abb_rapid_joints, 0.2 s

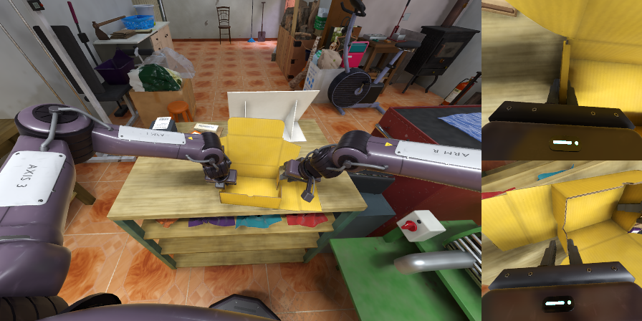R joints 105 43 -118 106 -41 -6 -29, 553 -98 97, 38 34 -86, -7 94 33, 22. L joints 96 33 -118 100 -56 -20 -24, 550 141 26, 39 2 -92, 4 -100 0, 9. Torso joints 731. Base. Head 9 46. Camera 133 11 604, 69 10 -72, 15 -99 0
T_ROB_R: MoveAbsJ [104.5,43.2,-118.3,106.5,-41.0,-5.9,-28.8], vmax, fine, tool0;
T_ROB_R: g_MoveTo 22.2;
T_ROB_L: MoveAbsJ [96.4,33.1,-117.7,99.5,-56.2,-20.0,-23.7], vmax, fine, tool0;
T_ROB_L: g_MoveTo 9.0;
Set_torso [731.4];
Set_base [0.0,0.0,0.0];
Set_head [8.6,45.8];

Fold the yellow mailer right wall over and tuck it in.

T_ROB_R: MoveAbsJ [104.5,51.5,-118.7,105.2,-40.2,2.4,-34.2], vmax, fine, tool0;
T_ROB_L: MoveAbsJ [95.5,33.2,-118.6,100.0,-54.4,-22.7,-23.9], vmax, fine, tool0;
T_ROB_L: g_MoveTo 0.0;
Set_base [0.0,-0.1,0.0];
